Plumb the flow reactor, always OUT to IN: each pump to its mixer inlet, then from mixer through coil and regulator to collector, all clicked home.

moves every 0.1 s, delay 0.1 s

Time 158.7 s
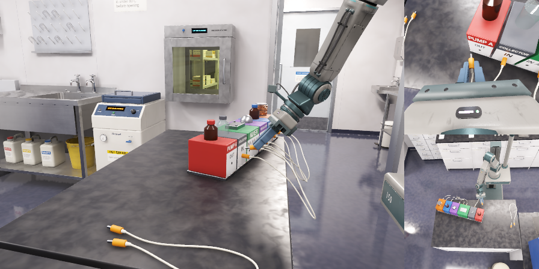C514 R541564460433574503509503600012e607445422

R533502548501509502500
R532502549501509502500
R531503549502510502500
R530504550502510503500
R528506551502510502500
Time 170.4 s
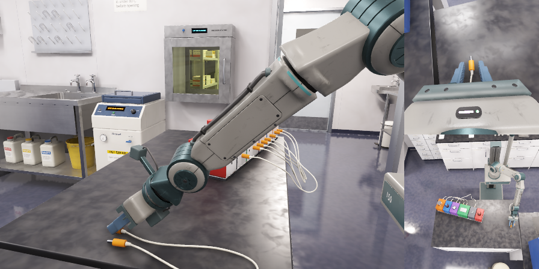C514 R454587392433567532542500591032e557491349

R500509501
hold
hold
R500503500
R500501500500500499468
hold
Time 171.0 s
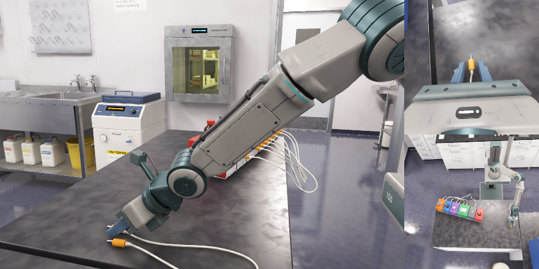C514 R454589392433567532542500591032e556493349

hold
hold
R500500503
R501494503
R504486504
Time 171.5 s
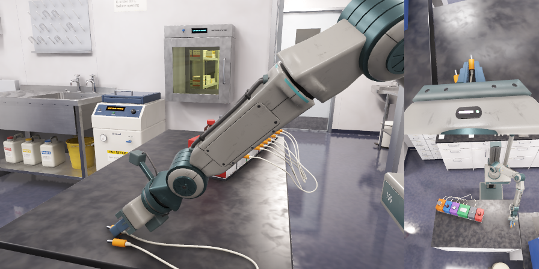C514 R454589392433567532542500591013e556493349

R512475507499500499500
R522469512498500498500
R533467520497500497500
R541471524496500495500
R545476528495500494500
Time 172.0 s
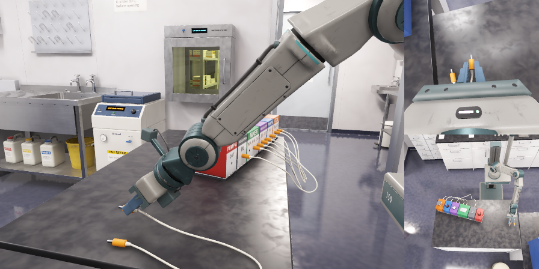C514 R462578397435570530542500591013e562479355

R547479530495499493500
R548483531495499494500
R549485531495499494500
R550489530496499495500
R550492531497500496500
